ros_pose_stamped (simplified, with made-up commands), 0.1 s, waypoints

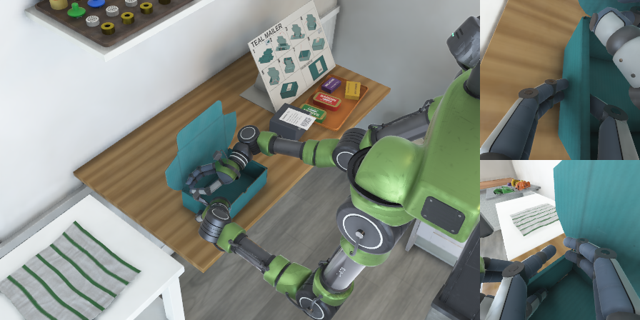R 701 115 993, 51 79 -34, 84 -54 0, 12, tips 0 -15 146, 12 14 147, -12 14 146. L 645 136 915, 62 -11 -78, 7 -98 20, 6, tips 0 26 145, 12 4 144, -12 1 146. Base. Camera -121 861 2221, 45 -54 -71, -76 -65 0
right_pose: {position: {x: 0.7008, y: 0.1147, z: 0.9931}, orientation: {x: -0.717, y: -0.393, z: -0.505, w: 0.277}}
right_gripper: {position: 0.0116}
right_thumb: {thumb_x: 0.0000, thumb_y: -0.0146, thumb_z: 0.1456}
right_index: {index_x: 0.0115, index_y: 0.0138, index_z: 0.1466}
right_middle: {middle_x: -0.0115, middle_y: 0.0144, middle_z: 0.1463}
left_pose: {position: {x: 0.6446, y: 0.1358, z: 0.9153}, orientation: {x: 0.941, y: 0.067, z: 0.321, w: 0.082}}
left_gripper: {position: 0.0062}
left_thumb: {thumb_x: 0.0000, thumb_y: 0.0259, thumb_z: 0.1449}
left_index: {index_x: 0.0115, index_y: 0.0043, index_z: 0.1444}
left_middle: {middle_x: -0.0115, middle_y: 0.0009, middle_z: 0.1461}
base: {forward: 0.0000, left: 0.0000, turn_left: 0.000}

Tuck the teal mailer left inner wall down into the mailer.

right_pose: {position: {x: 0.7006, y: 0.1249, z: 0.9888}, orientation: {x: -0.718, y: -0.393, z: -0.504, w: 0.275}}
right_gripper: {position: 0.0119}
right_thumb: {thumb_x: 0.0000, thumb_y: -0.0147, thumb_z: 0.1457}
right_index: {index_x: 0.0115, index_y: 0.0140, index_z: 0.1471}
right_middle: {middle_x: -0.0115, middle_y: 0.0139, middle_z: 0.1463}
left_pose: {position: {x: 0.6431, y: 0.1357, z: 0.9157}, orientation: {x: 0.941, y: 0.067, z: 0.322, w: 0.083}}
left_gripper: {position: 0.0000}
left_thumb: {thumb_x: 0.0000, thumb_y: 0.0205, thumb_z: 0.1437}
left_index: {index_x: 0.0115, index_y: 0.0093, index_z: 0.1418}
left_middle: {middle_x: -0.0115, middle_y: 0.0029, middle_z: 0.1454}
base: {forward: -0.0001, left: 0.0000, turn_left: 0.000}
